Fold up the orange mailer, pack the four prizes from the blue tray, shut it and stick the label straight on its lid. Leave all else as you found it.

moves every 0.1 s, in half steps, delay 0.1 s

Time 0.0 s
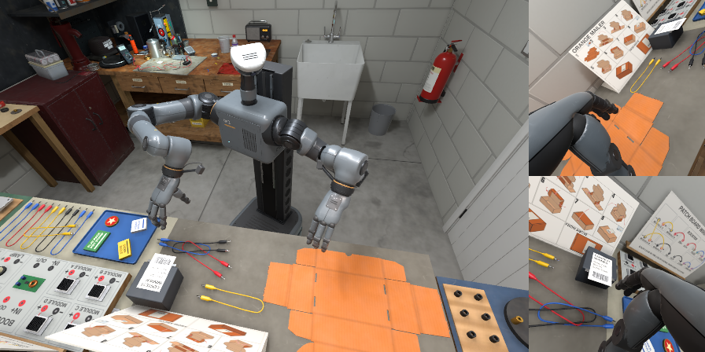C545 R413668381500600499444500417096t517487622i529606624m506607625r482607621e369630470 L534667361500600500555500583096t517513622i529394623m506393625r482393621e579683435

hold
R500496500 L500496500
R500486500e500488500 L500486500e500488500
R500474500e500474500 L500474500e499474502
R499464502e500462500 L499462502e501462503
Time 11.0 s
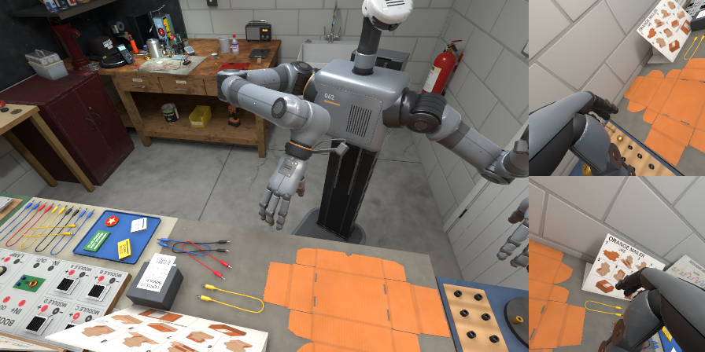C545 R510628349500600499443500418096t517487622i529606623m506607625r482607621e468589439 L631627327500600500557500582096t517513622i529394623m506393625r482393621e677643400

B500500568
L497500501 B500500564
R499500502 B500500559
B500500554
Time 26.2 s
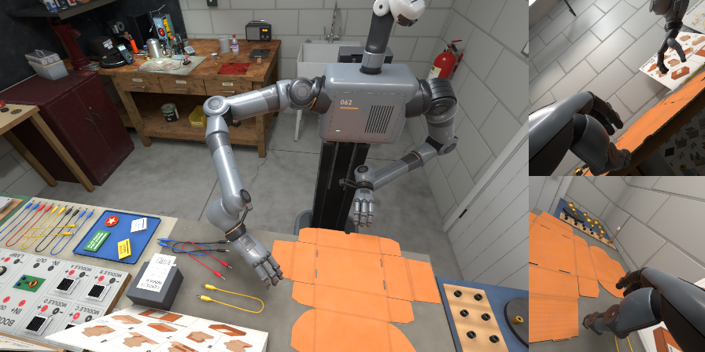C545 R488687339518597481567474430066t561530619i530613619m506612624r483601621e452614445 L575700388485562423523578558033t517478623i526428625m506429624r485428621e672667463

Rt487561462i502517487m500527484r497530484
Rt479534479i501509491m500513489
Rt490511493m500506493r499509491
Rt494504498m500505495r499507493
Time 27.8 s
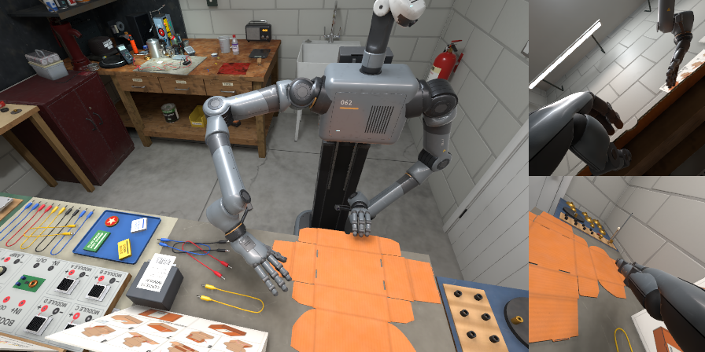C545 R488687339518597481567474430028t559603574i533642597m506653601r478644597e452614445 L574708380481524405515596522033t517478623i526428625m506429624r485428621e661675447

Lt500496500i499505500m500504500r500505500
hold
Rt499500500 Lt500496500i499506499m500504500r500505500
Lt500497500i499506499m500504500r500505500
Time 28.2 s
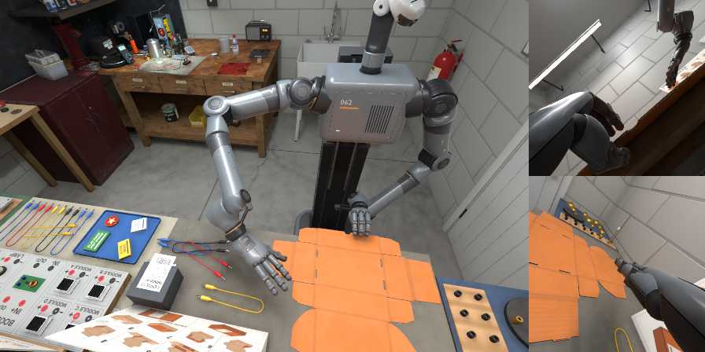C545 R488687339518597481567474430029t561602574i533642597m506653601r478644597e452614445 L574708380481524405515596522026t517475623i525433625m506432624r486432621e661675447

Lt500497500i500505500m500504500r500505500
Rt497501500 Lt500497500m500504500r500505500
Lt500496500i500503500m500504500r500505500
Lt500496500i500505500m500504500r500505500
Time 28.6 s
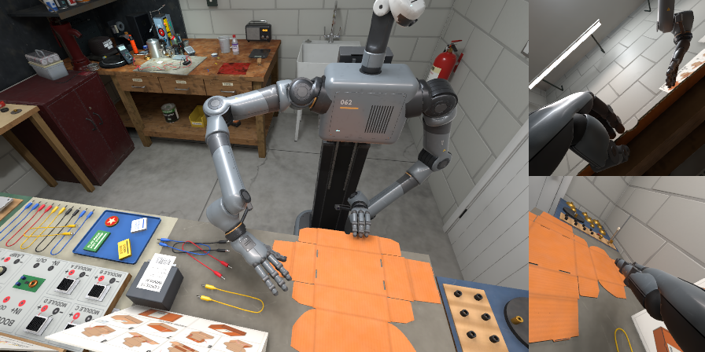C545 R488687339518597481567474430029t560602574i533642597m506653601r478644597e452614445 L574708380481524405515596522018t517472623i525438625m506437624r486438621e661675447

Lt500496500m500504500r500505500
Lt500496500i500504500m500504500r500505500
Lt500496500i500505500m500504500r500505500
Rt499501500 Lt500496500i500505500m500504500r500505500
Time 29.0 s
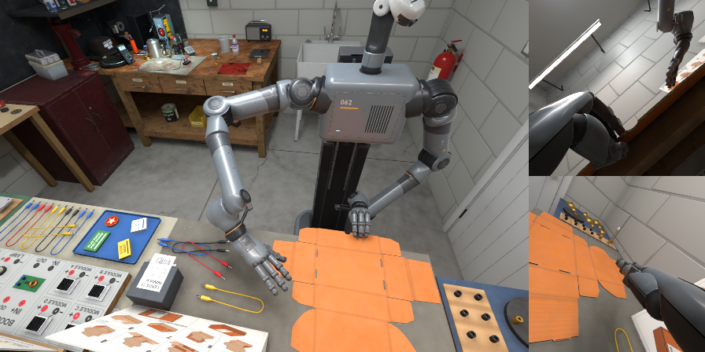C545 R488687339518597481567474430028t558603574i533642597m506653601r478644597e452614445 L574708380481524405515596522008t517467623i524443625m506441624r487444621e661675447

Rt501500500 Lt499496500i500505500m500505500
Rt500500501 Lt499498500m500505500
Lt500499500i500502499m500499500r500502500
Rt499500500 Lt502486495i499509496m500502498r500503500
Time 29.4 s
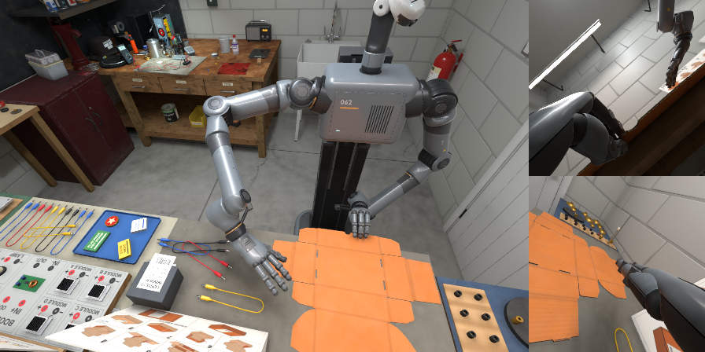C545 R488687339518597481567474430028t559603574i533642597m506653601r478644597e452614445 L574708380481524405515596522002t517465624i524446625m506447624r487448621e661675447

Rt501500500 Lt504473488i499516492m500505496
Rt500500499 Lt505465481i498521489m500509495
Lt505467483r500506497
Li498522489m500507497r501507497
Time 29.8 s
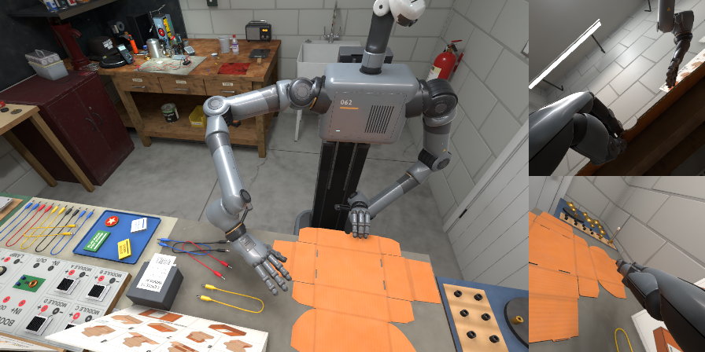C545 R488687339518597481567474430028t559603574i533642597m506653601r478644597e452614445 L574708380481524405515596522000t517461623i524447625m506448622r487450622e661675447

hold
hold
L500468500
R498502499 L499434497502500501500
R487516494498496499500 L500416496505498503500
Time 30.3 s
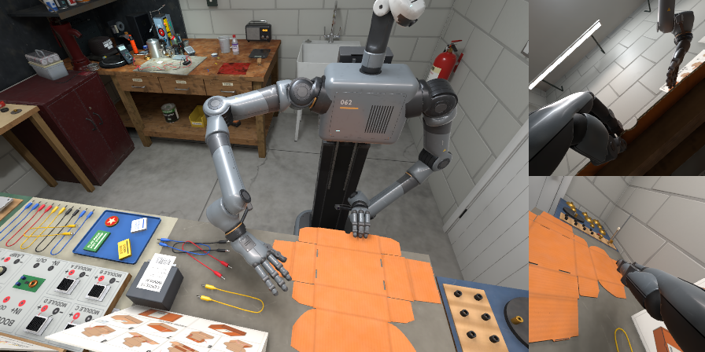C545 R488687339518597481567474430028t558603573i533642597m506653601r478644597e452614445 L573706380481524405515596522000t517462623i524448624m506449623r487451621e662675448

R475532487498490499500 L500412493511496504500
R467540485499486497500 L497410489513496506500
R465542484498486496500 L497412489513496506500
R465540484498488496500 L497412489513494506500e500496531
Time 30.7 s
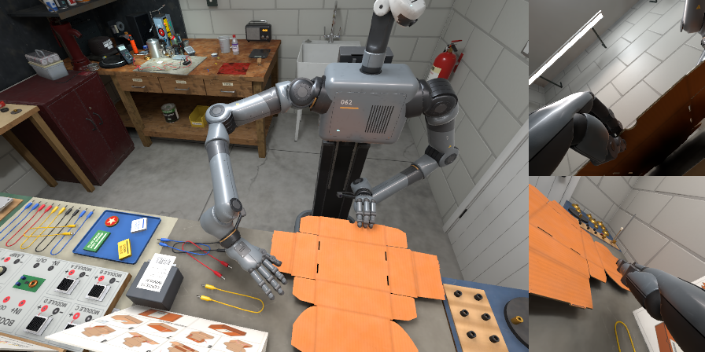C545 R484693337520596482571473435028t558603573i533642597m506653601r478644597e454621442 L573687378483531406512595529000t517461623i524448624m506449623r487451621e668672451

R467540485498488499500 L499412490513494506500e491500534
R467538485498488499500 L499410490512494507500
R471536487498490499500 L498418492512496507500
R482522491498494499500 L501450494
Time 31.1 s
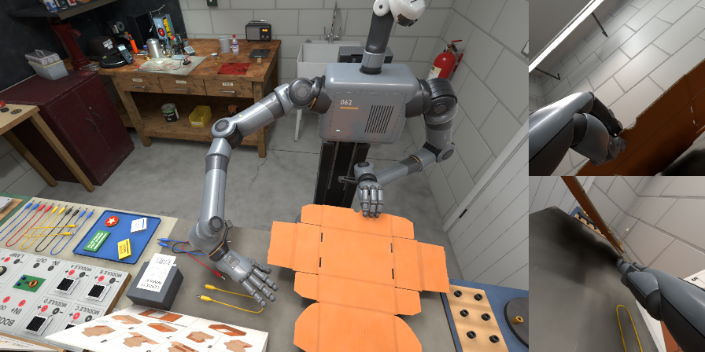C545 R476702334524595482576470443028t558603573i533642597m506653601r478644597e459631434 L573668376485540409507592539000t517461622i524448625m506449623r487451621e667671457

L501482498
hold
hold
R500500500
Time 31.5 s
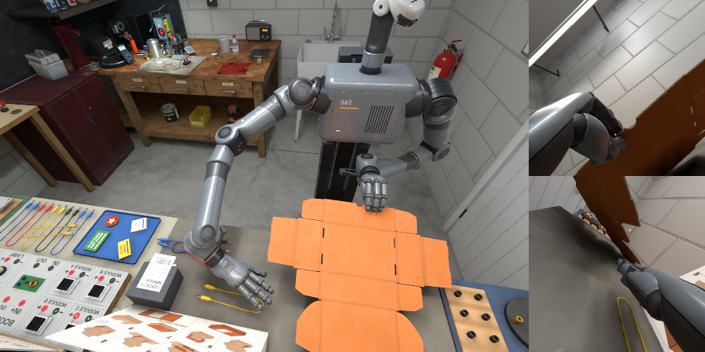C545 R474704333525595482578469445028t558603573i533642597m506653601r478644597e461633431 L573662375485542411506591542000t517461622i524447625m506449623r487451621e665672459

L500500500500498500500
R511510493500498500500
R533524480500494500500 L500500500500498500500
R550536472500492500500 L500500500
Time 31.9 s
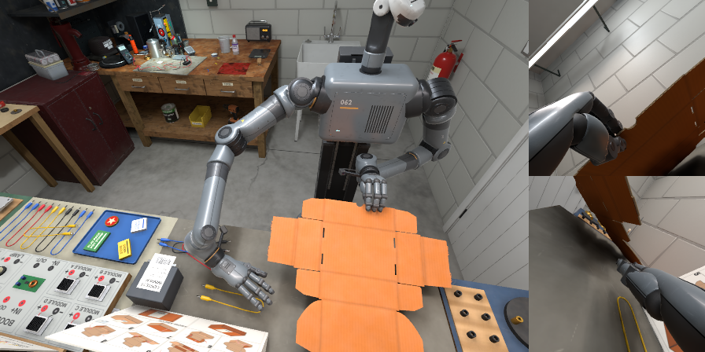C545 R475705332525595482578469445028t558603573i533642597m506653601r478644597e462634430 L573662375486542410505591542000t517461622i524447625m506448623r487451621e665672459

R555542468500490500500 L501500498500496500500
R564532468500486500500e544514447
R576516471499482502500e540508449
R586504470499480502500e542504453
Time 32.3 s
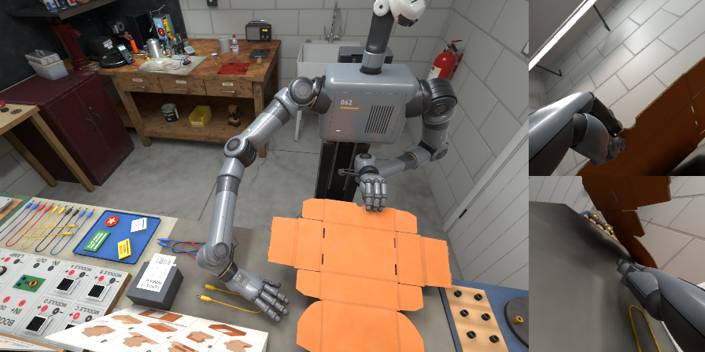C545 R487713326527595485582469452028t558603573i533642597m506653601r478644597e471639419 L573662375487542410505591542000t517461622i524447625m506448623r487451622e664673460

R592502471500478500500 L501500503
R589500472500478500500
R584500473500480500500
R580500476500482500500
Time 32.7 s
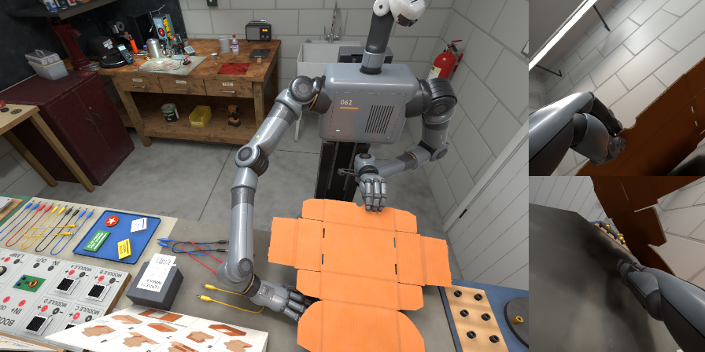C545 R506714319529595489589469466028t558603573i533642597m506653601r478644597e482640409 L573662375487542410505591542000t517461622i524447625m506448623r487451622e664673460

R580498476500482500500
R562498482499486502500 L501520503496500500500t505469484r501507496
R530500493 L504558509490502497500
L502584515487502494500
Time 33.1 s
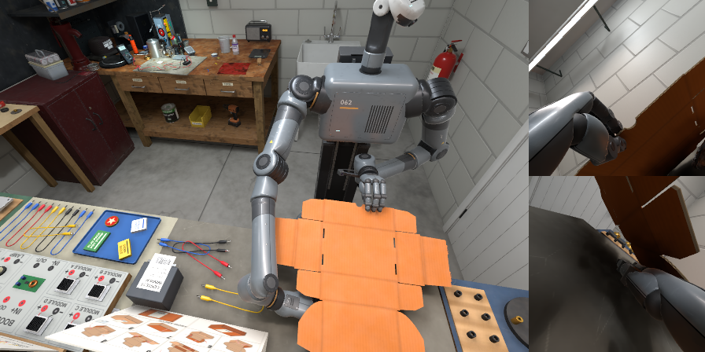C545 R522714315530595492592469478028t558603573i533642597m506653601r478644597e497638398 L573664376487541410505591541000t517461622i524447625m506448623r487451621e664672459

R496500500500500500500 L500590516486502496500
L500590516488502497500
L504590516487502494500
L504592516487502494500
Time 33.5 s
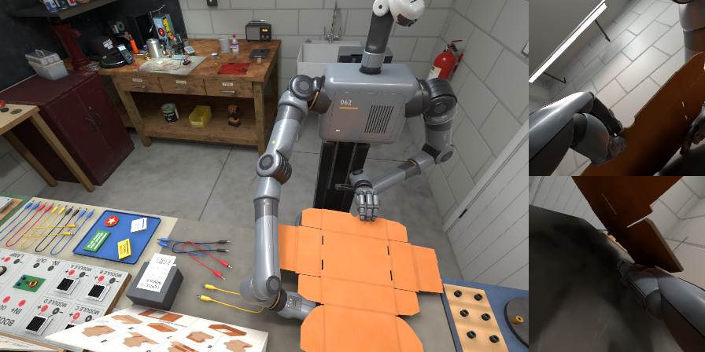C545 R523714315530595493593469478028t558603573i533642597m506653601r478644597e499637397 L573682379487532406508595531000t518461623i524447625m506449623r487454620e666672454

R502498501 L502592515489502496500
L501588514490502494500i498523488r500502499
R500500500 L501582510491502492500
L502560504494502491500
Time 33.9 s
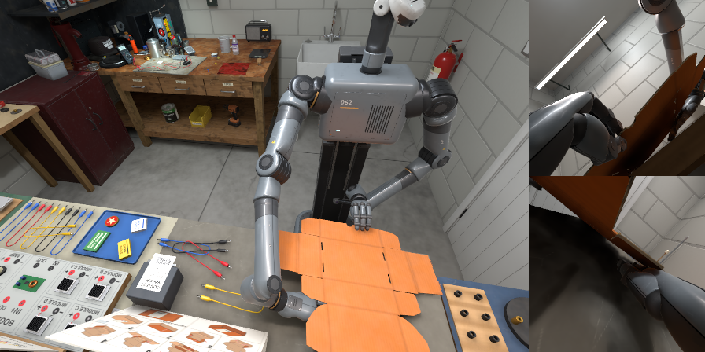C545 R523714315530595493593469478028t558603573i533642597m506653601r478644597e498638398 L574701382486522403511597521000t518462623i524446625m506450622r488455619e661675450

L502528501
hold
L500502500
hold
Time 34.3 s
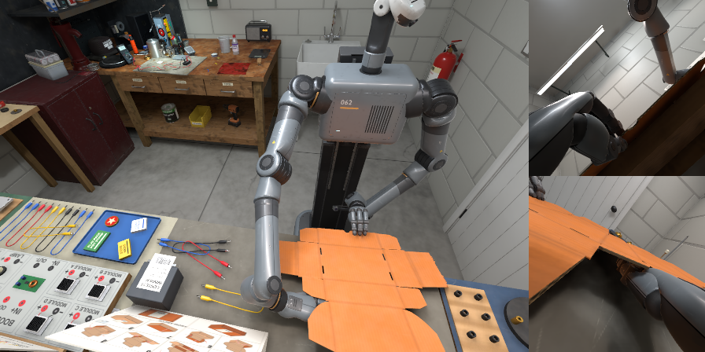C545 R523714314530595493593469478028t558603573i533642597m506653601r478644597e498638397 L574709383486519403515598516000t518462623i524447625m506449623r487454619e658676448

Lt501483493i499512495m500503498r500501500
R500500500 Lt500499500i500501500m500501500r500501500
L500500500t500501500i500499500m500499500r500499500
Lt500501500i500498500m500498501r500498500
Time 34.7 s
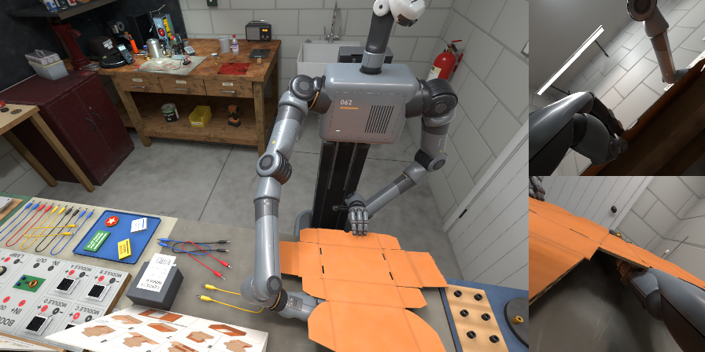C545 R523714315530595493593469478028t558603573i533642597m506653601r478644597e498638398 L574709383486519403515597517000t518464623i524447625m506449622r487454620e658676448

Lt500500499i500498499m500497500r500497500
Lt500501499i500497500m500496500r500496500
Lt500507500i501489500m500491501r499486501
Lt499508500i501489499m500491501r499489501
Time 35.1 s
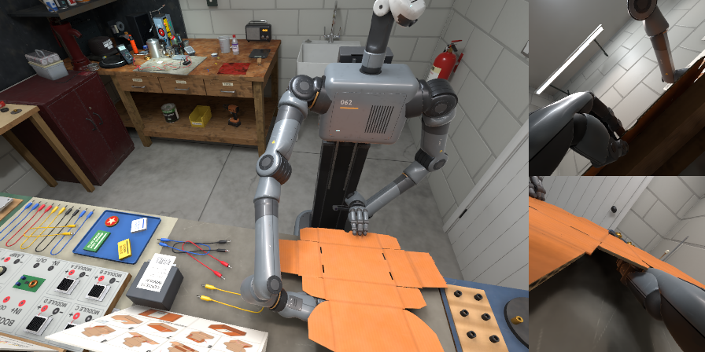C545 R523714315530595493593469478028t558603573i533642597m506653601r478644597e498638398 L574709383486520403515597518004t518466623i524444625m506446623r487451619e658676448

Lt499504501i501493500m500493502r499491501
Li500499500m500496501r499494501
L500500507504500500500
L504500521512500500500r500497500
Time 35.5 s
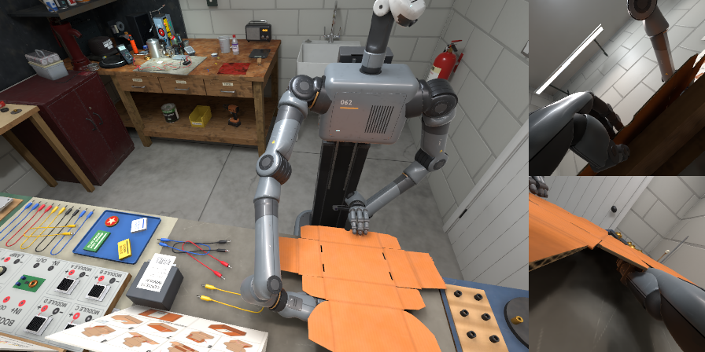C545 R523714315530595493593469478028t558603573i533642597m506653601r478644597e498638398 L574709383486520403515597518020t517472624i525434625m506437624r486439621e658676448

L506500532519502500500e520488536
L505500534521502501500r500499500
L505486526520502498500
L502460513521500496500
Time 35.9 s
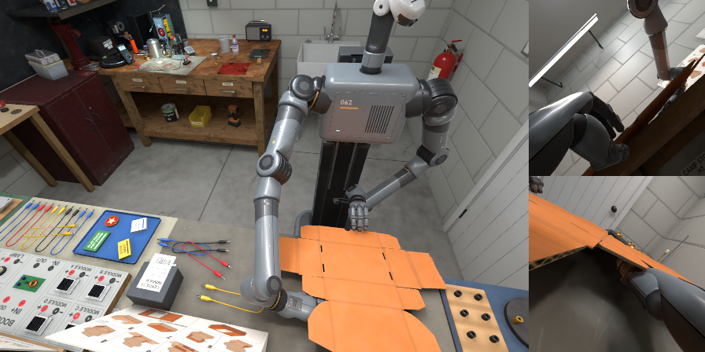C545 R523714315530595493593469478028t558603573i533642597m506653601r478644597e498638397 L575710388485532406515594529019t517471624i525435624m506436625r486436621e662674454

L501442503523500497500
L499438497523500497500
L491448480519500500500t500498499r500503500
L473464448512498503500t500491498i500503499m500502499
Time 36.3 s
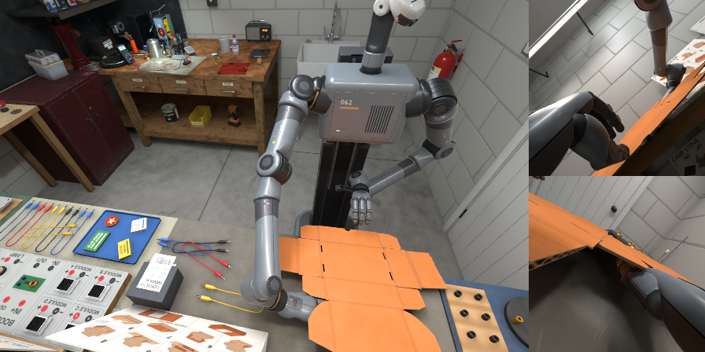C545 R523714315530595493593469478028t558603573i533642597m506653601r478644597e498638397 L575700390486548413518587545019t517471624i525435624m506436625r486435621e669670460

L459476424509496505500t500497500i500502500m500502500r500502500
L454482414510494506500t500497500i500504500m500504500r500504500
R498500499 L455482417510494506500t500499501m500504501r500505500
L455480419510496506500t500497500i500504500m500505500r500505500
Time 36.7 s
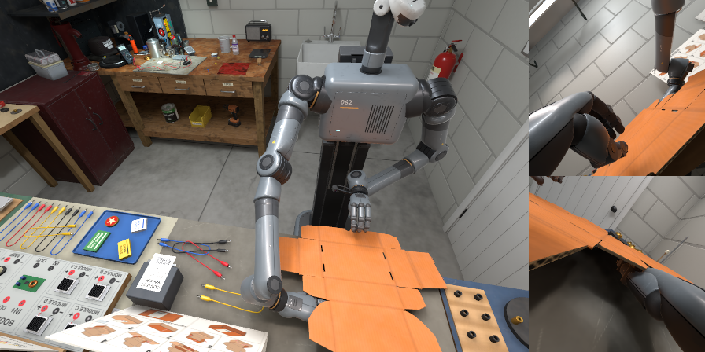C545 R523714314530595493593469478028t558603573i533642597m506653601r478644597e498638397 L568694376487555417514583553012t517467623i525438624m506438624r486439621e661674457

L456486418511496504500t500497500i500504500m500505500r500505500
L456500415518498501500t500496500i500504500m500505500r500505500
L457508413523500497500t500496500i500504500m500505500r500505500e437516446
L457510413524502496500t500496500i500504500m500505500e452508413
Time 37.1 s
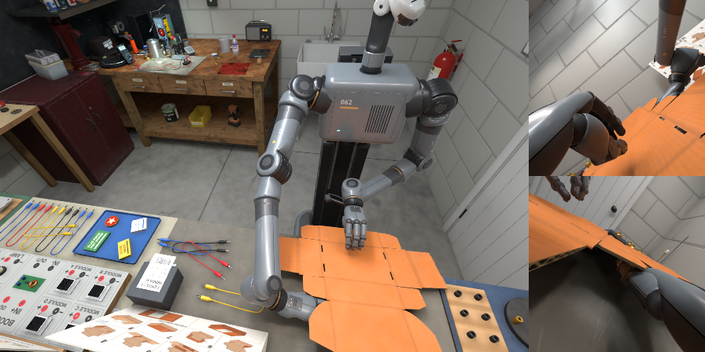C545 R523714315530595493593469478028t558603573i533642597m506653601r478644597e498637397 L558692358488563423510578562003t517463623i524443624m506444625r487445621e646679451

L465522430521500496500t500496500i500504500e475498406
L483544459514500497500t500498499i500501499m500501499e498492422
L498552485t501486495i499508497m500504498e510492448
L503544495t503475488i499515494m500508496e508496475
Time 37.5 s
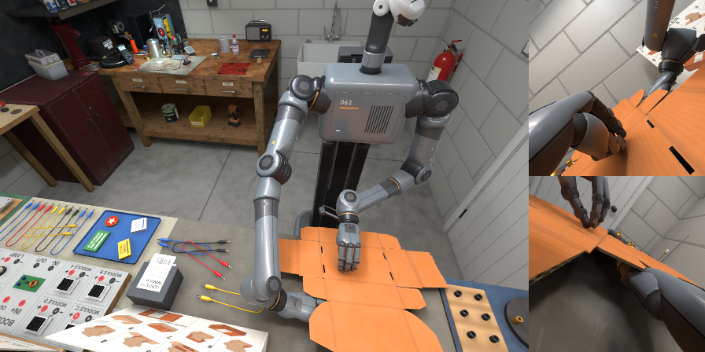C545 R523714314530595493593469478028t558603573i533642597m506653601r478644597e498638397 L551698344489573433512568572000t517459623i524446625m506448625r487448621e640680433

Ri500501499 L504538498t505469482i498521490m500511494e501498491
R503496499 L502540497t505472484e498500496
R501496498t501500500 L503526499t504477487i498520491m500510495r500504500e499500497
L504500505t504482491i499517493m500509496
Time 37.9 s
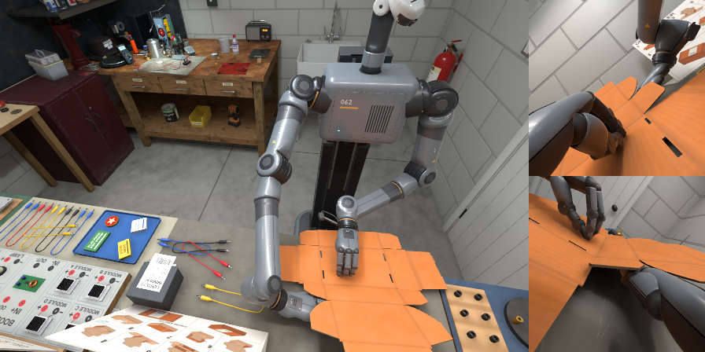C545 R523715315529595493593470478028t557603574i533643596m506653601r478644597e498638398 L551703343489573433512568572000t517451620i524445625m506448624r487448621e641679430

L505476508499500502500t503486494i499514494m500508497e501502514
R502494501 L506468509497498501500t502491496i499511495m500506497e499504521
L505474519492498502500t502491497i499511496m500505498r500497500e506502518
Rt501500500 L505490538485500502500t502489495i499511496
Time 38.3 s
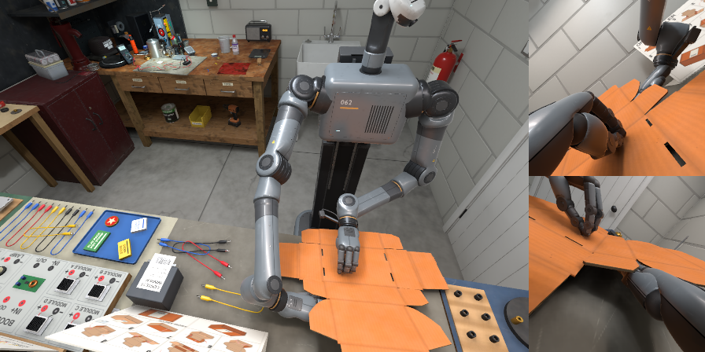C545 R523714314530595493593469478028t557603574i533643596m506653601r478644597e498638398 L552701345489573432512569572000t516453621i524446625m506449624r487452621e641679432

L508504552480500502500t502487494m500505497
L511510556479500504500t503486494i499512495
L506514544482500503500t503485494i499513495m500506497r500499500
R499500502 L502524524t503484493i499513494
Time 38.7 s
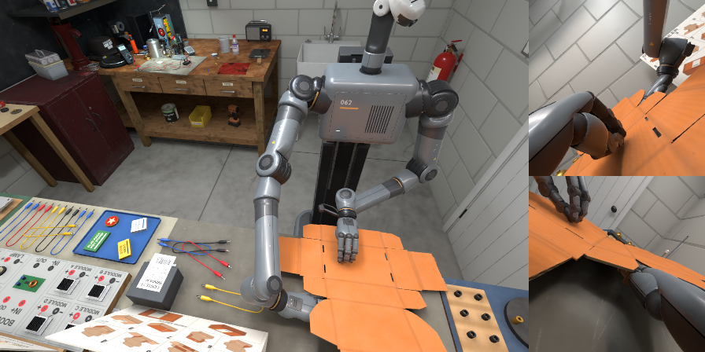C545 R523714314530595493593469478028t559603574i533643596m506653601r478644597e498638398 L553700354487563423510578562000t517453621i524446625m506449624r487449621e646679436

L499528509497500501500t502491496i499510496m500504498
L500530504t500500499i500505498m500501499
L502526504498500499500t500504501i500502500m500500499
Lt500505501i500503499m500501500
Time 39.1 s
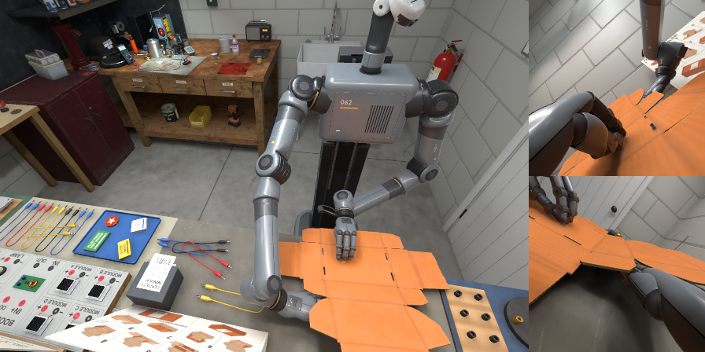C545 R523714315530595493593469478028t559603574i533643596m506653601r478644597e498638398 L553705357487559420509581558000t517452621i524444625m506448625r487448621e646679436

Lt500500499i499507498m500503499
Lt501488493i499515494m500507497
Lt502483490i499518492m500509495
L500508500t502483490
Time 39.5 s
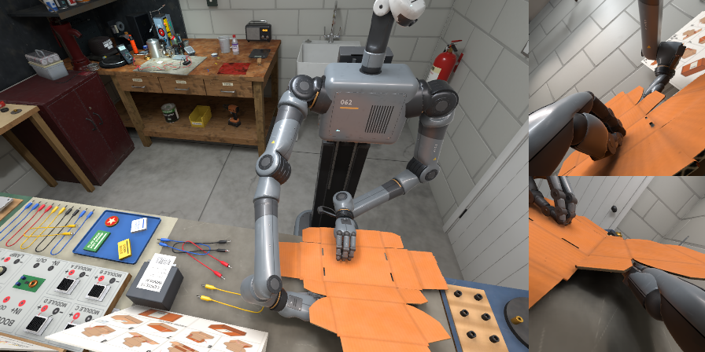C545 R523714315530595492593469478028t559603574i533643596m506653601r478644597e498638398 L553706358487558420509582557000t517451619i524444626m506448625r487448621e646679435

R514494492502502501500 L508508498503498499500t502487493i499514494m500509496r500504500
R542490481502506504500 L523510493503492499500t502492496i499511495m500508497
R552480475e503492495 L528510491502490501500t501496499i499509497m500506498
R533468480501500503500i500499500e501482491 Lt501500501i499506498m500505499r500502499
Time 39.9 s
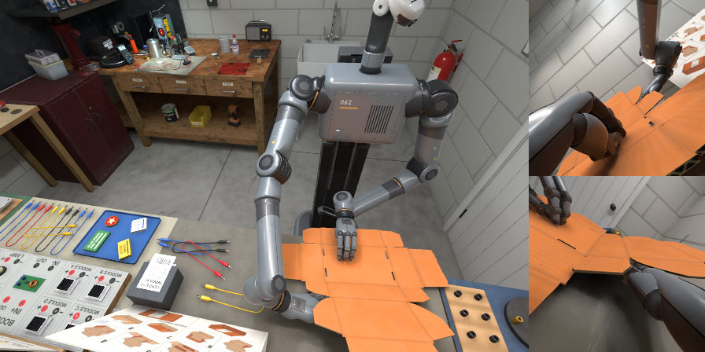C545 R527713313528596493593471476028t559603574i533643596m506653601r478644597e498638398 L555706357489558419508581558000t516450619i524445625m506447625r487451621e646679436

R516448482501496505500t500499500e492474490 L507512497503498499500t500503502i500505499m500504499r500502499
R512430479503492507500e490466489
R511414486501490505500t501499500i500501500e478464489
R508402495501488503500i500500501 Lt501502502i499507498
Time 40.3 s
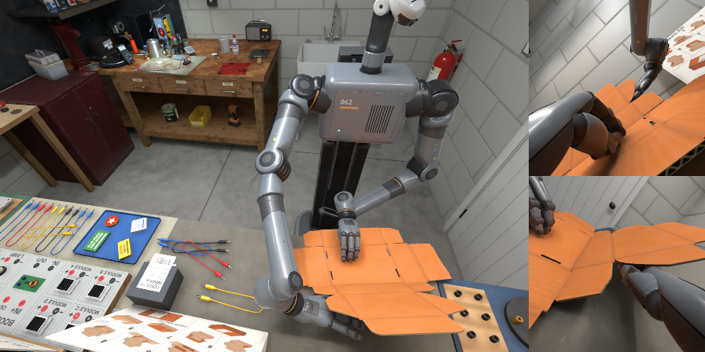C545 R532703308525597494594475478027t557603574i533642596m506653601r478644597e498633395 L557706357491558419506581558000t517450620i524443626m506447626r487451621e646679437

R503410511500490500500t504499500i500501500 Li499507497m500503498r500498499
R503436530501494498500 Lt500501501i499508497m500503498
R504454540501496498500
R505458543t500501500 Lt501500500i499509497m500504498
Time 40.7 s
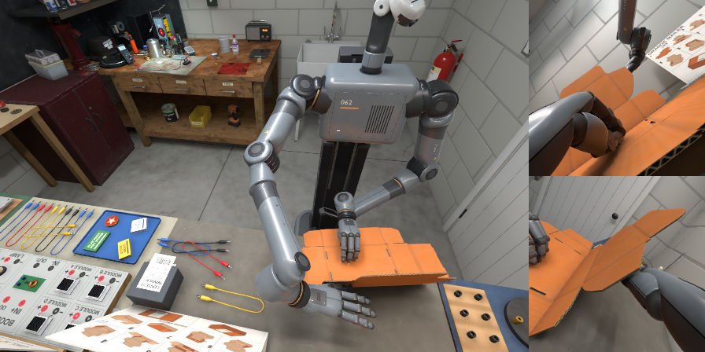C545 R533685311524597496596476485029t559603574i533643596m506653601r478644597e487627398 L557706357491558419506581558000t517450621i524443626m506448625r487451620e646679437

R506464548 Lt501499500i499510497
R507478558i500500499e445486541 Lt501497499m500505498
R507488562i500499500 Li499511496
R507490565 Lt501495498m500505497
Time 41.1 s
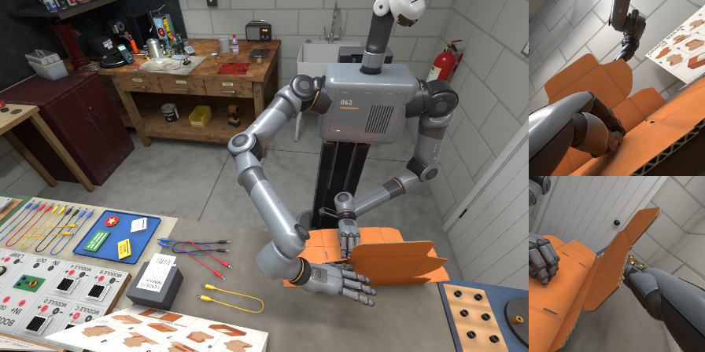C545 R534678321524597496596476485028t557604574i533643596m506653601r478644597e475624407 L557707357491559419506581558000t517450621i524443626m506448625r487450620e646679437

R506496564 Lt501498499i499510496
R506508560500500500500 Lt500506501i500505498m500502499r500499501
R505516557500502500500
R506520555 Li500504499
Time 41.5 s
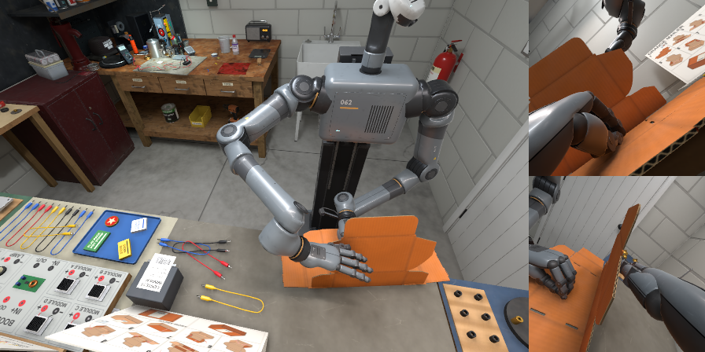C545 R536677335523597496596476485027t557604574i533642596m506653601r478644597e465623417 L557707357491559419506581558000t517451620i524443626m506448625r487450620e646679437

R503514525t502499499e489494514 Lt500500499i499507498m500503499r500501499
R498502473 Lt501491495i499513495m500506497r500502499
R494494433500498500500 Lt501490495i499513495r500502499
R495494420500496500500t501500500 Lt500497498i499508497m500504498r500501500
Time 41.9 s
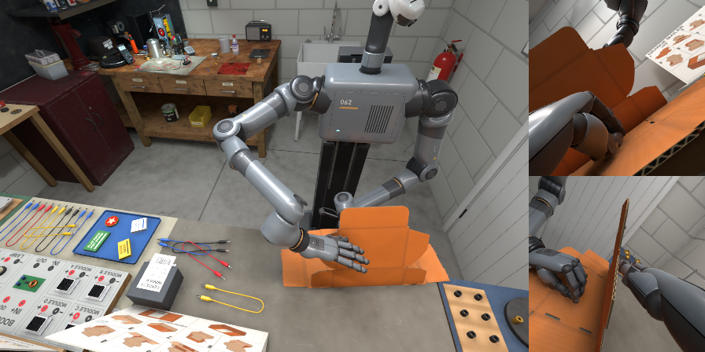C545 R536679339524597496596476484028t558603573i533642596m506653601r478644597e463622420 L557707357491558419506581558000t517451619i524444625m506448625r487450620e646679437

R494502421500496500500 Lt499505501i500503499m500501499r500499501
R493518426t500500501 Lt501494497i499510497m500505498r500500499
R492532428 Lt502486493i499515494m500507496r500501499
R491536427t501499501 Lt502484493i499516493
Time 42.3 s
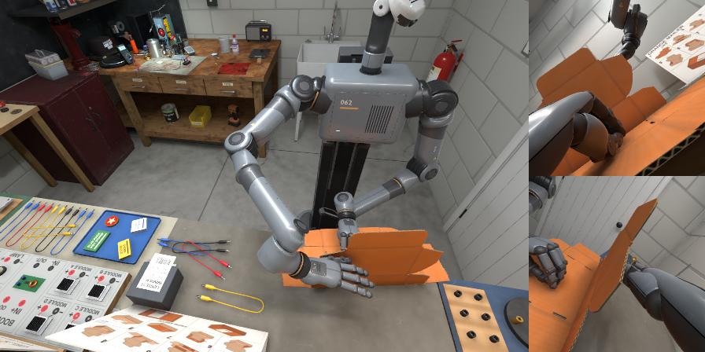C545 R535680323525597497596475486028t558603574i533642596m506653601r478644597e475626407 L557707357491559420506581558000t517452619i524444625m506449625r487450620e646679437

R492550437499504502500e579506447 Lt502484493i499516493m500507496
R492578451499510502500e580512460 Lt503483492m500509496
R493574470499510502500 Lt502488495i499514494m500508497
R496540488t501500499 Lt502492498i499511496m500506498r500499501
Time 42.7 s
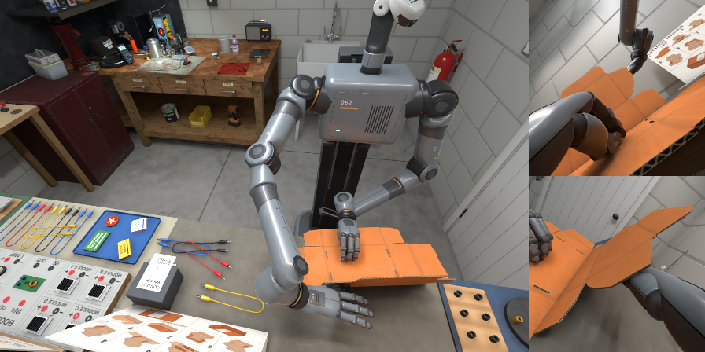C545 R533692309525597497595475483028t558603574i533642596m506653601r478644597e492629396 L557707357491559420506581558000t517450619i524445625m506449625r487451619e646679437

Lt501497500i499509497m500505498
Lt501501502i499506498m500503499r500498501
Lt501501501i499508497m500503498
Lt501500500
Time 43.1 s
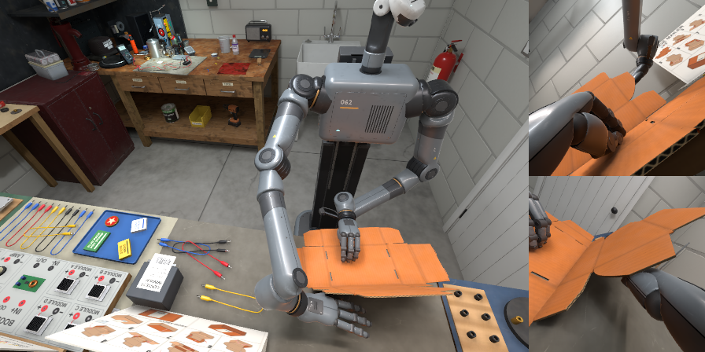C545 R532697308524597496595476481028t559603574i533642596m506653601r478644597e497630394 L557707357491559419506581558000t517450621i524444626m506449626r487450620e646679437

Rt499500500
R499502497 Lt501497499i499511496r500501500
Lt501496499m500504498
Lt501495498i499512496m500505497
Rt499501500 Lt501494498
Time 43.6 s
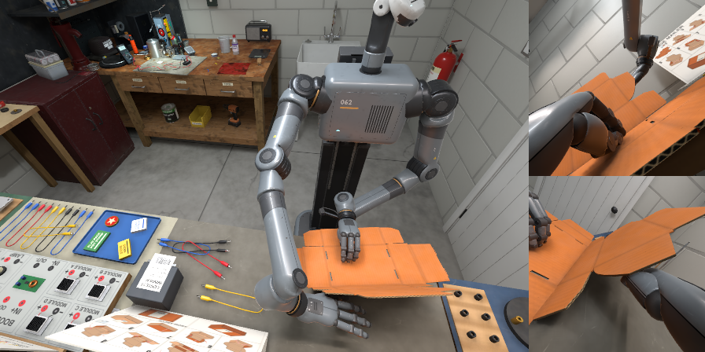C545 R532697308524597496595476481028t558603574i533642596m506653601r478644597e498630394 L557707357491559419506581558000t517450621i524443626m506448625r487450621e646679437

Lt501493497i499513495
L503500499
L516484505500494500500t501498499i499510496m500503498r500498500
Rt500499501 L528466512500486500500t500505502i500505498m500500499r500496500
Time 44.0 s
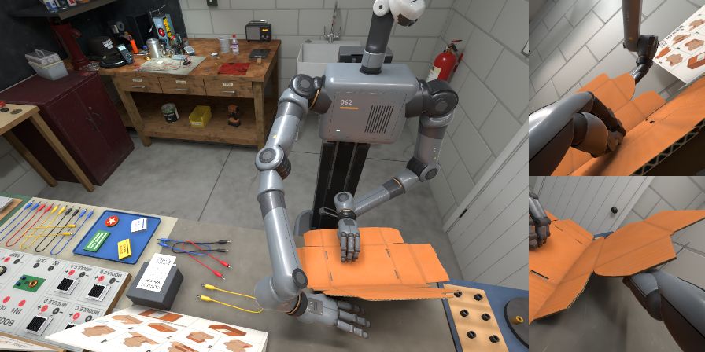C545 R532697308524597496595476481027t557604574i533642596m506653601r478644597e498630394 L558707357491559420506581558000t517450621i524444626m506448625r487450621e647679437

L535456519500484500500t500515503i500495500m500491501r499492500
Rt501500500 L537458524498486499500t500511503i500501499m500497500r500496500
L537476548496492495500t500515502i500496499m500492500r499492500
L535492573492500493500t500504500i500500499m500499499r500498500
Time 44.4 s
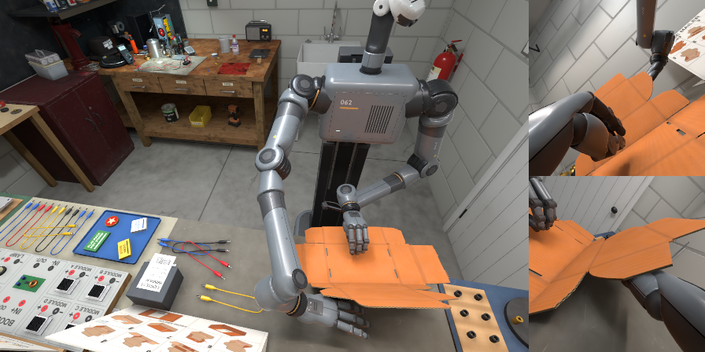C545 R532697308524597496595476481028t557603574i533642596m506653601r478644597e498630394 L565699361499559419501581559001t517460623i524442625m506443625r487444621e649679443

L535498584491504492500t500507500i501494500m500494500r499493500
L536500587491504492500t500503500i500498500m500498500r500498500
L535500589491504492500t500508500i501493500m500493500r499493500
L531504584488504493500t500502500i500498500m500498500r500498500
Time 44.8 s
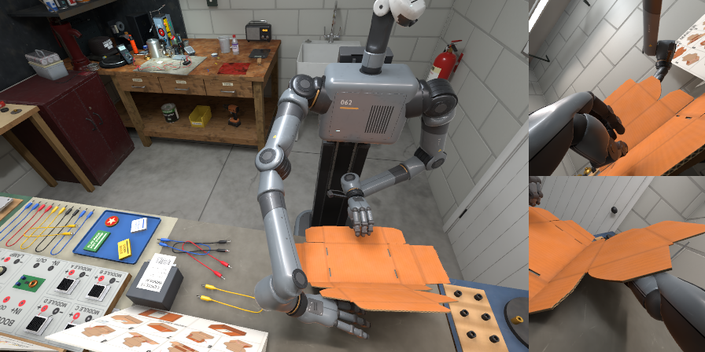C545 R532697308524597496595476481028t559603574i533642596m506653601r478644597e498630394 L573697378501554416506584554012t517467623i525439625m506439625r486438621e660676451

R498500499 L517524564477504495500t500507500i501493500m500493500r499493500
L504546540469502498500t500507500i501493500m500493500r499493500
L499554513465500500500t500507500m500493500
L499550497468500499500
